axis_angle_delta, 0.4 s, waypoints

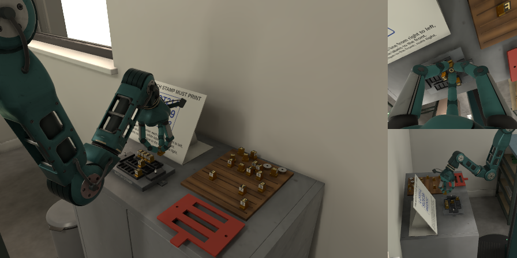R 424 189 993, 13 0 -99, -62 -78 -8, 13, tips 0 -17 152, 10 6 151, -14 8 152. Base. Camera 89 -520 1426, 49 76 -43, 84 -54 0

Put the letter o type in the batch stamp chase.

position: -1.1 2.1 -2.2; rotation: 0.79 0.40 -0.47 12.1; gripper: 0.0; thumb: 0.0 0.5 -0.2; index: 0.0 -0.1 -0.1; middle: 0.3 -0.3 -0.2
base: 0.0 0.0 0.0
